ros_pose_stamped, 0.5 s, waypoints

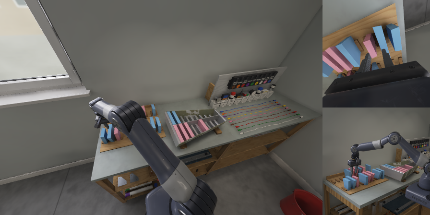R 597 351 151, 12 -2 -99, 6 100 -1, 35. Base. Camera 23 133 760, 73 -20 -65, -26 -97 0
pose: {position: {x: 0.5972, y: 0.3507, z: 0.1510}, orientation: {x: 0.032, y: 0.998, z: -0.007, w: 0.059}}
gripper: {position: 0.0346}
base: {forward: 0.0000, left: 0.0000, turn_left: 0.000}

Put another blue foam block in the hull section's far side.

pose: {position: {x: 0.5979, y: 0.3753, z: 0.1334}, orientation: {x: -0.008, y: 0.998, z: -0.001, w: 0.063}}
base: {forward: 0.0000, left: 0.0001, turn_left: 0.000}
